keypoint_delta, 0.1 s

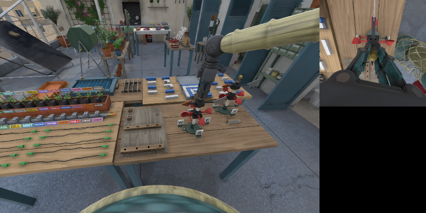R 234 365 529, 0 100 0, -14 0 -99, 22. Base. Camera 677, 0 66 75, 100 0 0

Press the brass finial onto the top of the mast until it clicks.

R501512501498499489500499507 B500500500
